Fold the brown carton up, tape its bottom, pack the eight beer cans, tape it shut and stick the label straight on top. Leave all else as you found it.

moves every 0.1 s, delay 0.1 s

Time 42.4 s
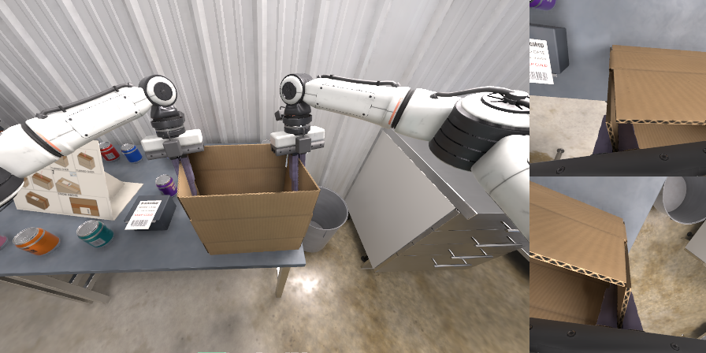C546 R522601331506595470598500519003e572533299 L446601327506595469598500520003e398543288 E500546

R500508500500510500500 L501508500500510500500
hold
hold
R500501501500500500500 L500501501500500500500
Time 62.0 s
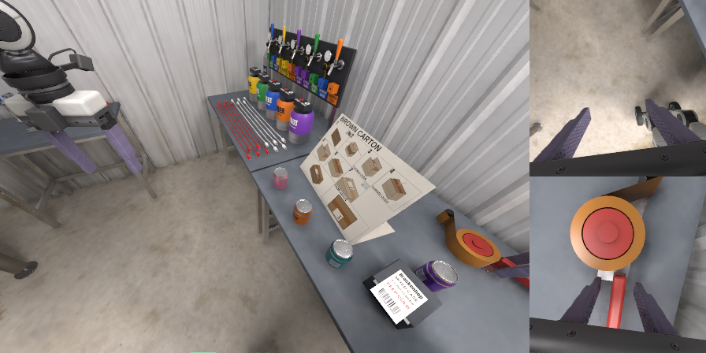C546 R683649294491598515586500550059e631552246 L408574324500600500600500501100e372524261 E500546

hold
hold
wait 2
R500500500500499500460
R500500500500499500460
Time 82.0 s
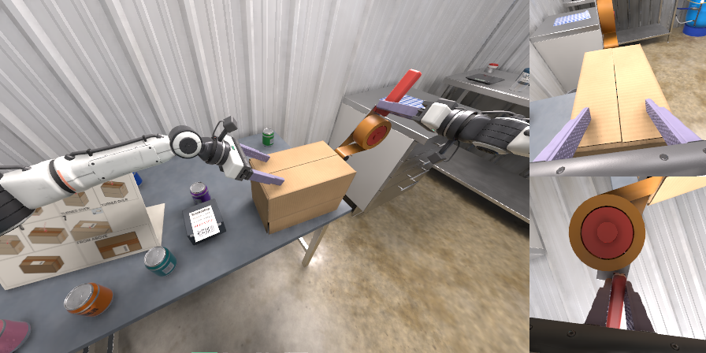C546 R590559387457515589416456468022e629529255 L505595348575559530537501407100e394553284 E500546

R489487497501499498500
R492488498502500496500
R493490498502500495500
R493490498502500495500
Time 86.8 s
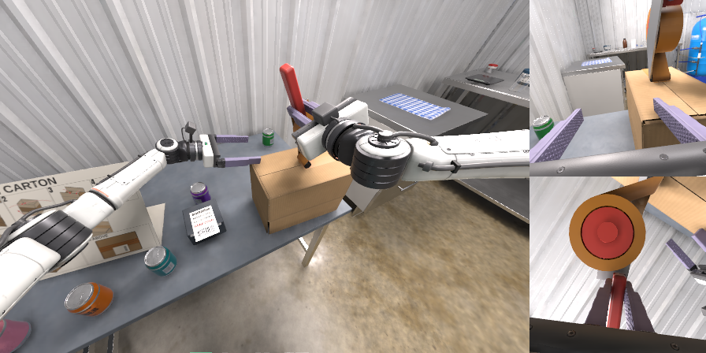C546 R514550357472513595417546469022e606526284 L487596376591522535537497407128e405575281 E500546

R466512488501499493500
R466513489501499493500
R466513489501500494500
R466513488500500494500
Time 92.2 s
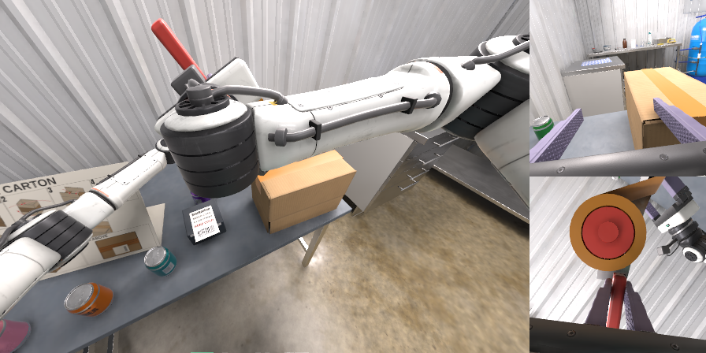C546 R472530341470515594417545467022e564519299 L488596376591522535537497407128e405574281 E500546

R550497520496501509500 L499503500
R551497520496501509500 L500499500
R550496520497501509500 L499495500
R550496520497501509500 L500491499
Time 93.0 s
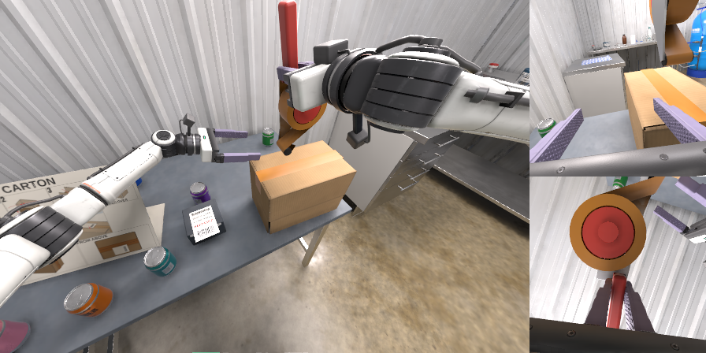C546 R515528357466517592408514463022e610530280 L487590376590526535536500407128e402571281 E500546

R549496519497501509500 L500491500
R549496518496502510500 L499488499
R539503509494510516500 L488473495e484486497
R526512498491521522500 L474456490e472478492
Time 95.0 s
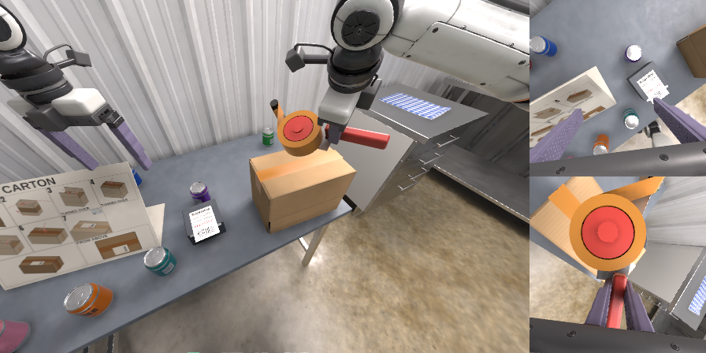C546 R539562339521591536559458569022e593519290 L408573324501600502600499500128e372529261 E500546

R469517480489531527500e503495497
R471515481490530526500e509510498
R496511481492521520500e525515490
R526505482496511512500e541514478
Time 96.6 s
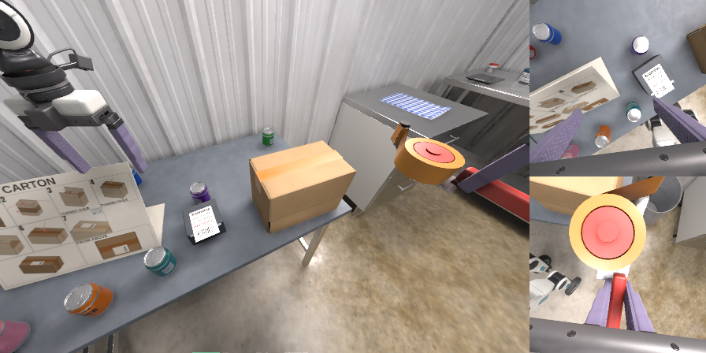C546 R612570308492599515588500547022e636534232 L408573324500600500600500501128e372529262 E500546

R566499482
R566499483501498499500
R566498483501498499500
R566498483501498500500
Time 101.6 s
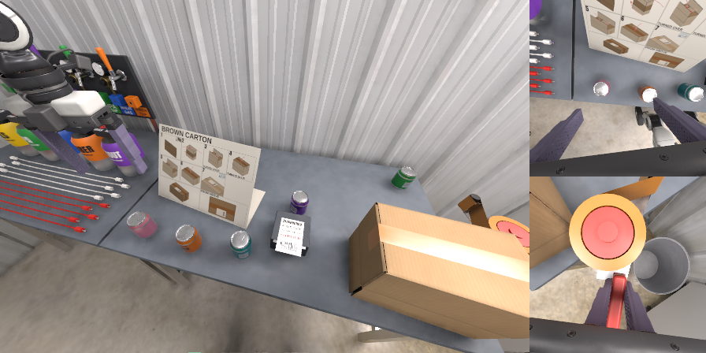C546 R681621290490598514583500556022e636538232 L407573324500600500600500500128e370529257 E500546

R499499501 B498499583
B498499583
B498500582
B498500579
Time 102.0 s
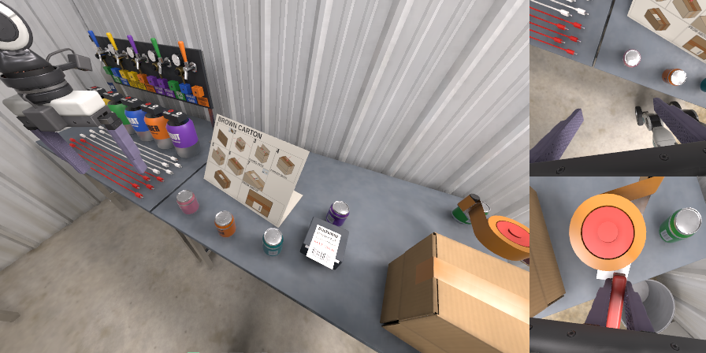C546 R681621290490598514583500556022e636538228 L407573324500600500600500501128e372529261 E500546

B498500576
R500498499 B499500574
B499500570
B498500566
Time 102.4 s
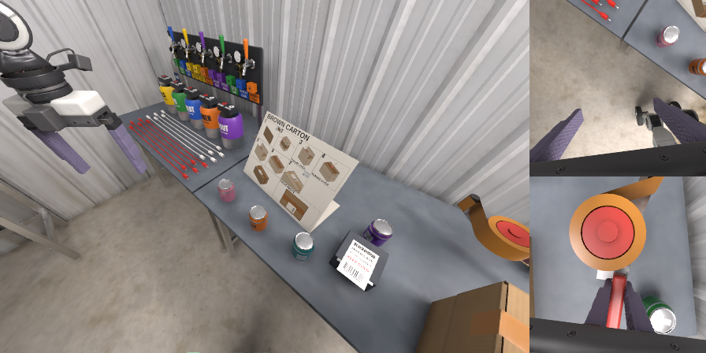C546 R681621290490598514583500556022e636538228 L407573324500600500600500501128e372529261 E500546

B498500560
R500498499 B499500555
B499500549
B499500543
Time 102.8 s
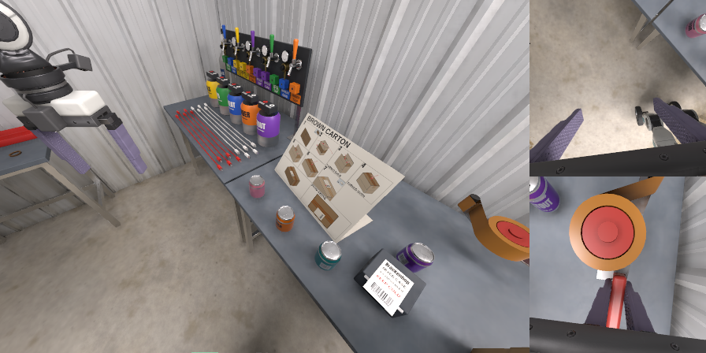C546 R681621290490598514583500556022e636538230 L407573324500600500600500501128e371529259 E500546

R500498499 L500500500 B499500536
B499500529
L501500500 B500500522
R500498499 L501500500 B500500514
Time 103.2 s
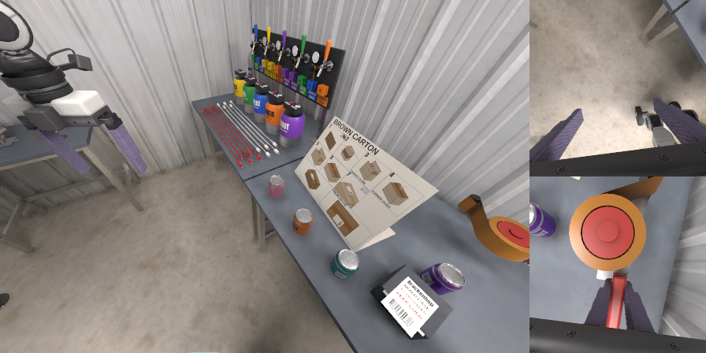C546 R681621290490598514583500556022e636538229 L407573324500600500600500501128e372529261 E500546

R500498498 L501500501 B500500507
hold
hold
hold
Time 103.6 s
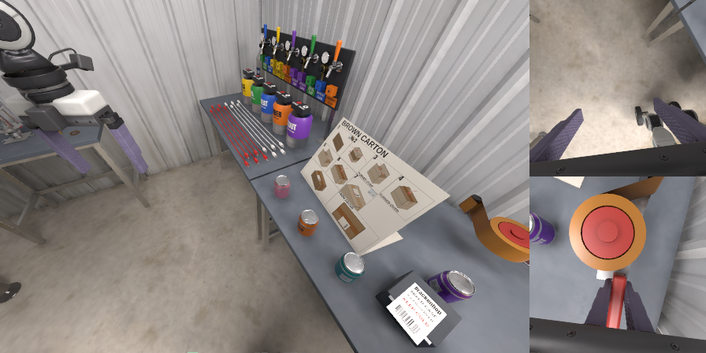C546 R681621289490598515583500556022e636538227 L408573324500600500600500501128e372529262 E500546

hold
R503516497
R506534495501501501500
R504544496
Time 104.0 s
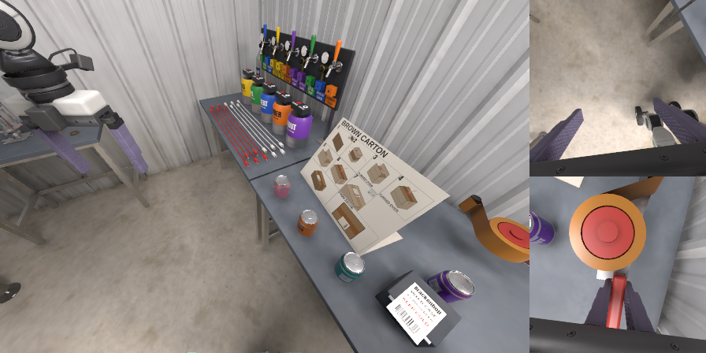C546 R683628288490598515584500555022e636540230 L408573324500600500600500501128e372529262 E500546

R501543499
R500534500
R500524500
R500517500
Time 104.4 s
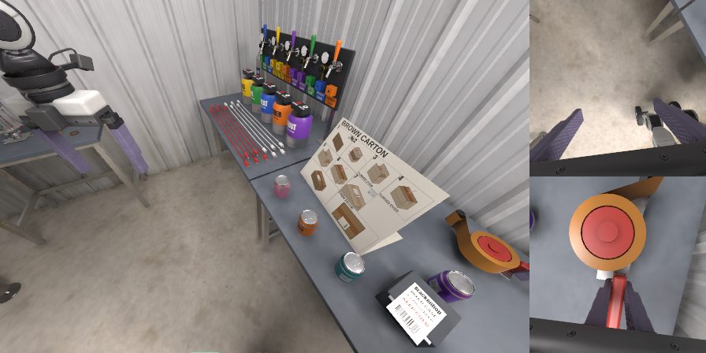C546 R683643288490598515584500555022e634546238 L408573324500600500600500501128e372529262 E500546

R499513500
R499506500
hold
hold
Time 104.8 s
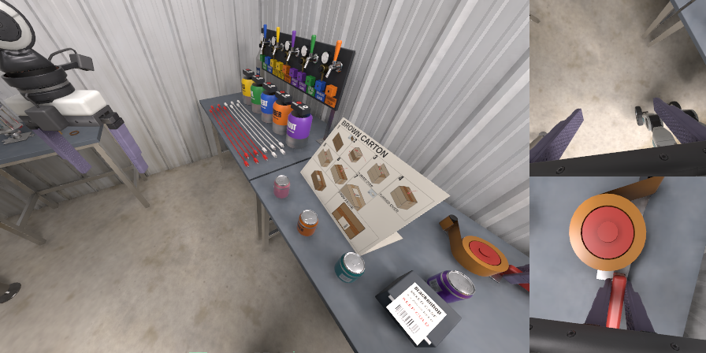C546 R683648288490598515584500555022e633549240 L408573324500600500600500501128e372529262 E500546

hold
hold
hold
R499497499
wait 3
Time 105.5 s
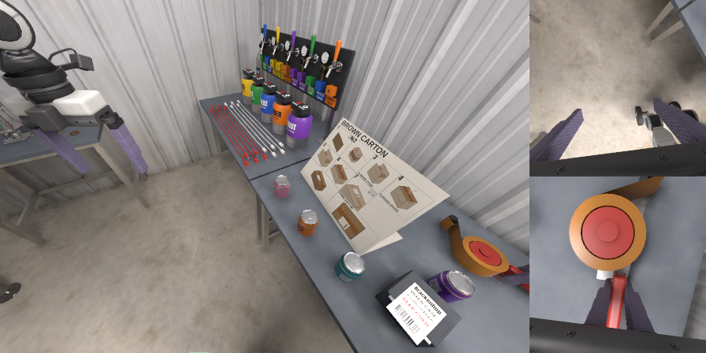C546 R683648288490598515584500555022e633549240 L408573324500600500600500501128e372529262 E500546

R500499500500500500538
hold
hold
hold
R499499500
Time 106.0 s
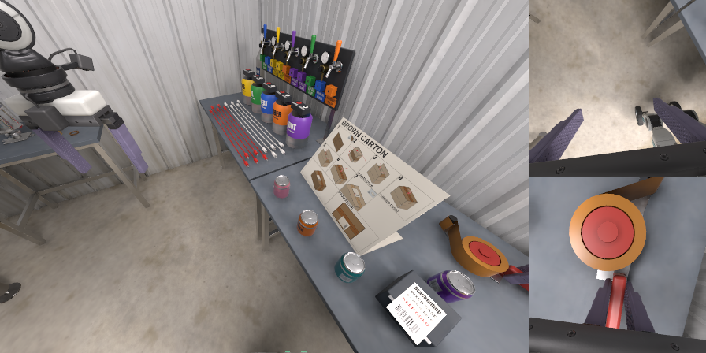C546 R683648288491598515584500555054e634549240 L408573324500600500600500501128e372529262 E500546

R499501500500500500500
hold
hold
hold
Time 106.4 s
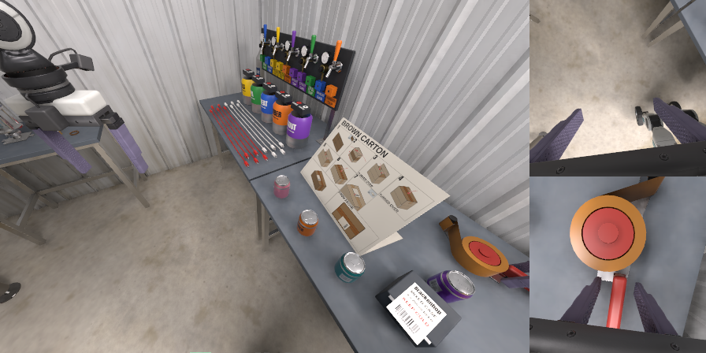C546 R683648288491598515584500555060e634549240 L408573324500600500600500501128e372529262 E500546

hold
R500485500
R500458500
R500439499
R500434499
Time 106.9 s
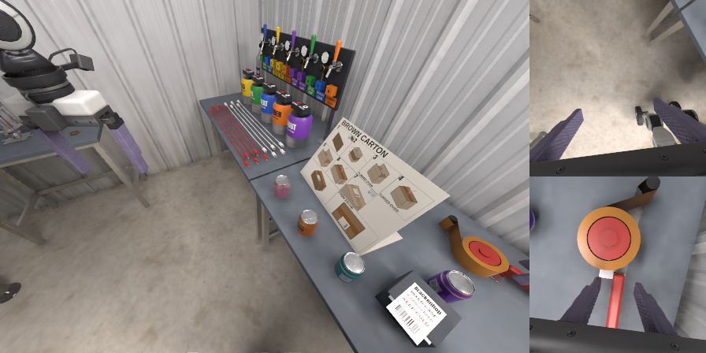C546 R683633288491598515584499555060e636541231 L408573324500600500600500501128e372529262 E500546

R500435500
R499436500
R499435500
R499435500
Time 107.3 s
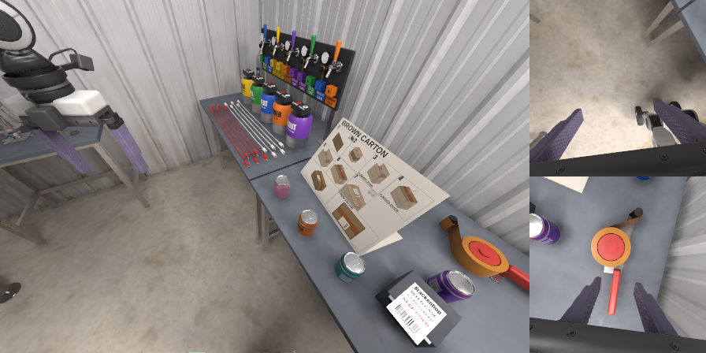C546 R683600288491598515584499555060e637536224 L408573324500600500600500501128e372529262 E500546

R494436502499501501500
R486439506499502501500
R472449512498504500500
R456465518497507500500
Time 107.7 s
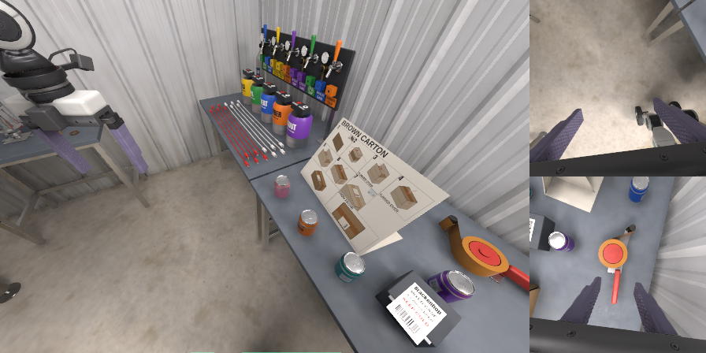C546 R677578290492599514586500551060e636534226 L408573324500600500600500501128e372529262 E500546

R445480522497509500500
R441492524497510500500
R439499525497510500500
R438502525497510501500
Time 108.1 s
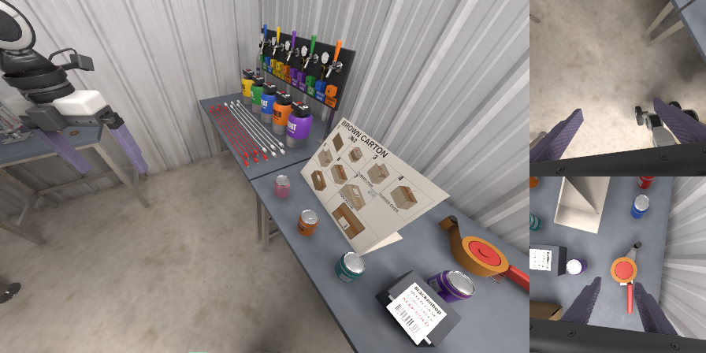C546 R650573301497599511593499536060e636534225 L408573324500600500600500501128e372529262 E500546

R437502525496510501500
R437502525496510501500e496501528
R438501525497510501500e496498532 Le500499498
R439501524497510500500e493497536
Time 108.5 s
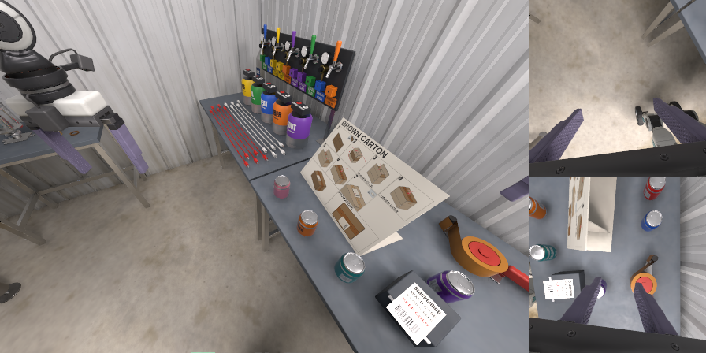C546 R623573312498600506598500521060e635535237 L408574324500600500600500501128e372528262 E500546

R439500524497510500500e490498540
R439501524497510500500e486497544
R440501524497510500500
R440500524497511500500
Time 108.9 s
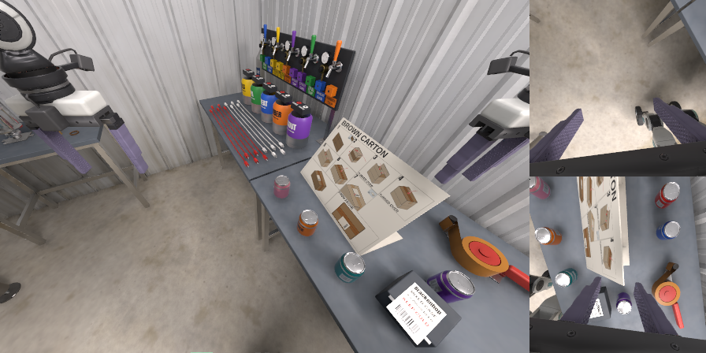C546 R600573321500600502600499508060e629533256 L408573324500600500600500501128e372528262 E500546

R453500518498508500500e480495536
R477500508499504501500e491496515
Re499497501
hold
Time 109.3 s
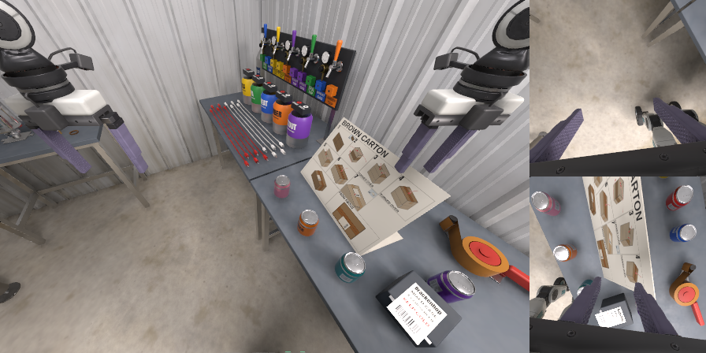C546 R587573325500600500600500500060e624531265 L408573324500600500600500501128e372528262 E500546

hold
R500500501
hold
hold
R502501500
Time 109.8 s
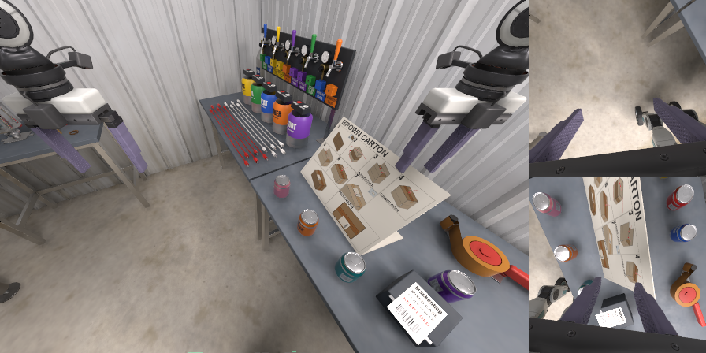C546 R588573325500600500600500500060e624531265 L408573324500600500600500501128e372528262 E500546

hold
R501501500
hold
hold
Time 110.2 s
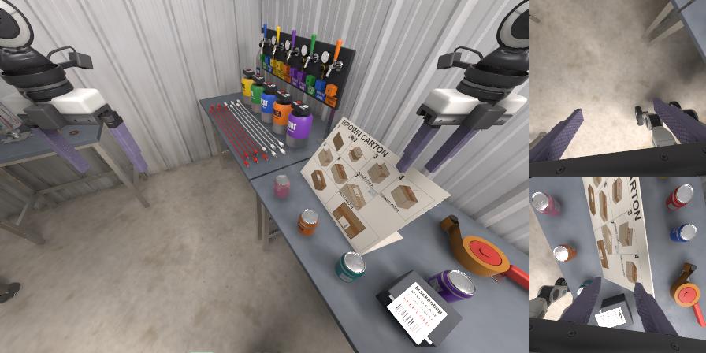C546 R588573325500600500600500500060e624531264 L408573324500600500600500501128e372528262 E500546

hold
B496500497
B489500493
B480500487
B472500481
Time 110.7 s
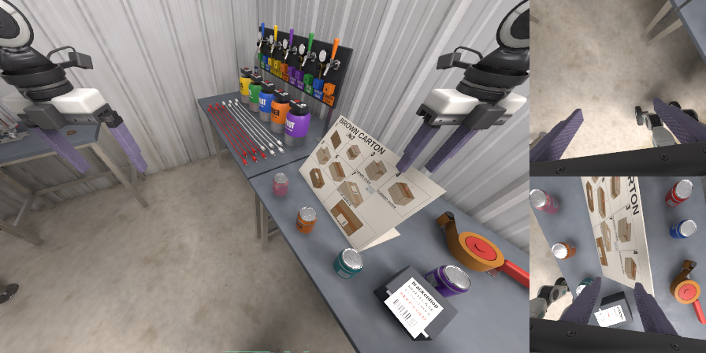C546 R588573325500600500600500500060e624531267 L408573324500600500600500501128e372528263 E500546

R500499499 B464501476
B457501472
R500499499 B451502467
L501499500 B445502463
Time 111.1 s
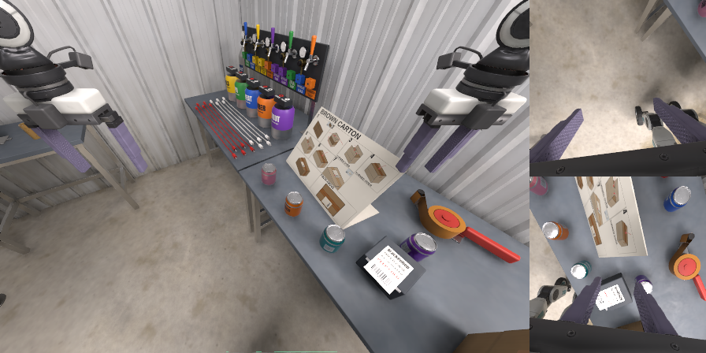C546 R588573325500600500600500500060e624531264 L408573324500600500600500501128e372528262 E500546

B440502460
R500500499 B436502457
B434503455
B431503454
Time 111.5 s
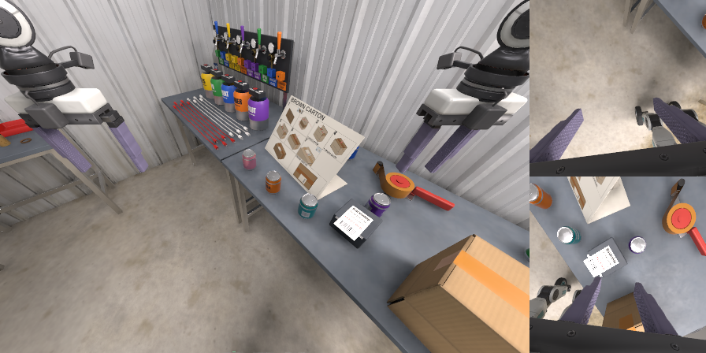C546 R588573325500600500600500501060e623531270 L408573325500600500600500501128e371528264 E500546

B430503453
B430503453
B432503454
R500500500 B434503456
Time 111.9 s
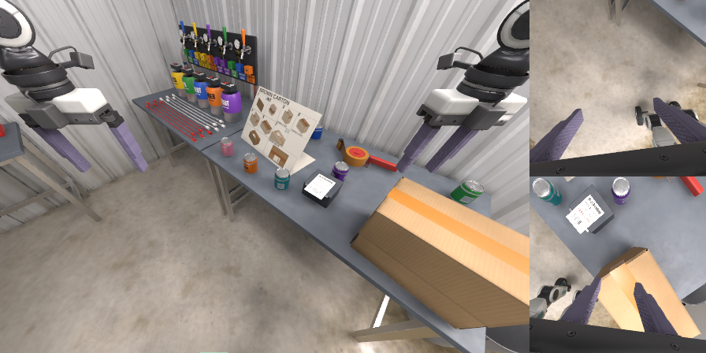C546 R588573325500600500600500500060e624531264 L408573325500600500600500501128e372528263 E500546

B436503457
B440502460
B445502463
B452502467
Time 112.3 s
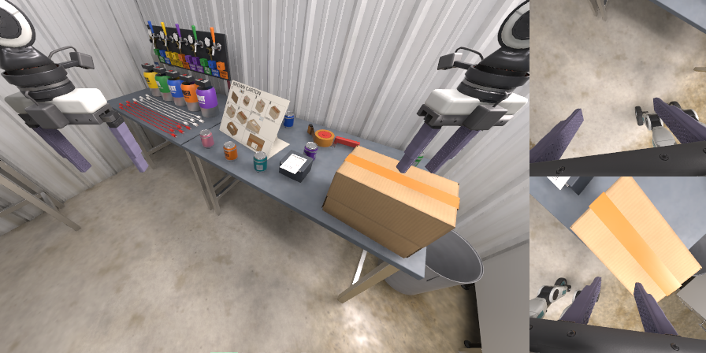C546 R588573325500600500600500501060e624531264 L408573325500600500600500501128e372528263 E500546

B458501472
R499500502 L499501500 B465500477
B472500482
R499500501 B481501487
